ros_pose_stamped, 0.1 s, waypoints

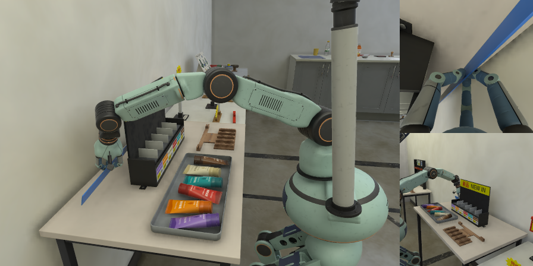R 657 263 88, 37 -25 -90, 92 25 31, 0, tips 0 -9 146, 5 3 145, -5 3 145. Base. Camera 29 900 567, 35 -85 -39, -93 -38 -1
pose: {position: {x: 0.6567, y: 0.2627, z: 0.0876}, orientation: {x: 0.611, y: 0.758, z: 0.018, w: 0.228}}
gripper: {position: 0.0000}
thumb: {thumb_x: 0.0000, thumb_y: -0.0091, thumb_z: 0.1457}
index: {index_x: 0.0046, index_y: 0.0034, index_z: 0.1455}
middle: {middle_x: -0.0050, middle_y: 0.0034, middle_z: 0.1455}
base: {forward: 0.0000, left: 0.0000, turn_left: 0.000}

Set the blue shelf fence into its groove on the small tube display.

pose: {position: {x: 0.6602, y: 0.2691, z: 0.1165}, orientation: {x: 0.606, y: 0.757, z: 0.022, w: 0.244}}
gripper: {position: 0.0402}
thumb: {thumb_x: 0.0000, thumb_y: 0.0199, thumb_z: 0.1254}
index: {index_x: -0.0294, index_y: -0.0167, index_z: 0.1112}
middle: {middle_x: 0.0272, middle_y: -0.0157, middle_z: 0.1117}
base: {forward: -0.0002, left: -0.0001, turn_left: 0.000}
